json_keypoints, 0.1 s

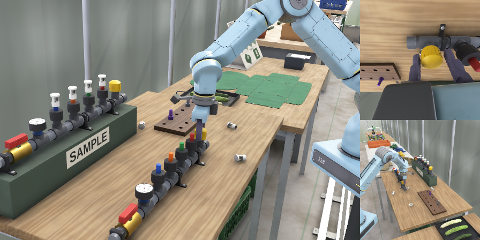R 588 -140 86, 0 0 -100, 55 84 0, 45. Base. Camera 1078 882 571, -35 -86 -37, -93 36 5
{"arm": {"points": [588.0, -140.5, 205.8, 570.1, -167.3, 85.8, 605.4, -113.2, 85.8]}, "base": [0.0, 0.0, 0.000]}

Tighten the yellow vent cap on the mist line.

{"arm": {"points": [588.0, -140.5, 205.8, 574.2, -161.0, 85.8, 601.3, -119.5, 85.8]}, "base": [-0.1, 0.0, 0.000]}
